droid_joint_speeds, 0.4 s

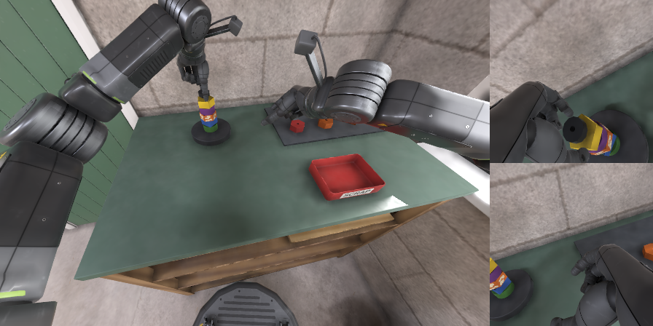R joints 107 43 -81 117 -124 67 -62, 556 -52 160, 26 66 -70, 93 -37 0, 44, tips 15 6 124, 15 87 125, 6 44 74, -10 40 66, -21 39 60. L joints 105 20 -67 69 51 -99 60, 667 151 166, 0 0 -100, -93 -38 0, 31, tips 15 -15 124, 15 -79 125, 6 -43 74, -10 -40 66, -21 -40 59. Torso joints 183. Base. Head 2 39. Camera 161 3 402, 66 3 -75, 3 -100 -1

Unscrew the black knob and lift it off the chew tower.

[0.00, 0.00, 0.00, 0.00, 0.00, 0.00, 0.00, 0.53, 0.000, 0.000, 0.000, 0.000, 0.000, 0.000, 0.000, 0.000, 0.000, 0.000, 0.000, 0.000, 0.000, 0.000, 0.000, 0.00, 0.00, 0.00, -0.01, 0.00, 0.00, 0.00, 0.73, -0.001, -0.013, 0.000, -0.001, 0.014, -0.002, 0.000, 0.000, 0.000, 0.000, 0.000, 0.000, 0.000, 0.000, 0.000, 0.000, 0.000, 0.000, 0.000, 0.00, 0.00]
